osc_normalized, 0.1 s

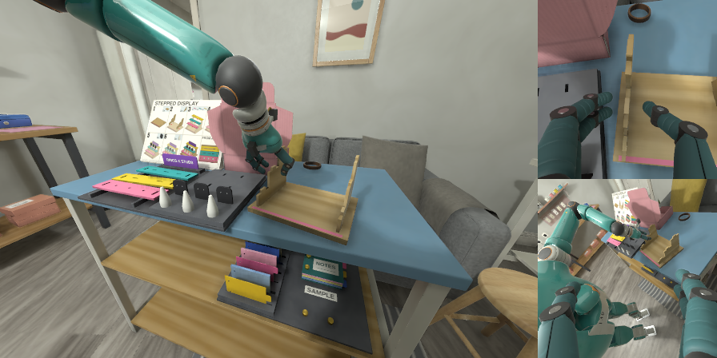R 382 -94 412, -8 83 -55, 88 -20 -43, 126, tips 0 -75 146, 12 74 147, -12 74 147. L 489 377 89, 55 22 -81, 30 -95 -5, 41, tips 0 30 146, 12 -28 147, -12 -28 146. Base. Head 46 23. Camera 172 66 252, 64 66 -40, 72 -70 0

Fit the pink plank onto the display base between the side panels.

[0.000, 0.000, 0.000, 0.000, 0.000, 0.000, -1.00, 0.000, 0.000, 0.000, 0.000, 0.000, 0.000, 0.000, 0.000, 0.000, -0.008, 0.020, 0.121, -0.018, 0.011, 0.046, 0.13, 0.000, 0.000, 0.000, 0.000, 0.000, 0.000, 0.000, 0.000, 0.000, 0.000, 0.000, 0.000, 0.000, 0.000]
